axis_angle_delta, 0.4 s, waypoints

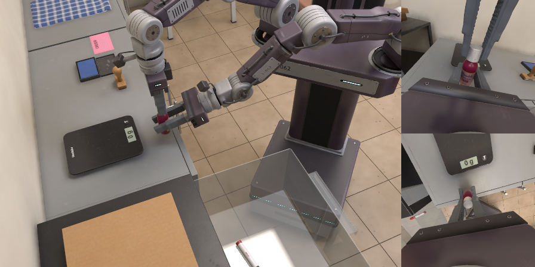R 501 -375 926, 0 0 -100, -75 -67 0, 23. L 512 -389 860, 59 -75 -30, -78 -62 -1, 31. Camera 1149 110 1706, -58 -32 -75, -42 90 -6

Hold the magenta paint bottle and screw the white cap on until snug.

right position: 0.1 0.1 -0.2; rotation: -0.49 -0.87 0.02 0.2; gripper: 1.4
left position: 0.0 0.0 0.2; rotation: -0.93 -0.35 -0.11 0.4; gripper: 2.1
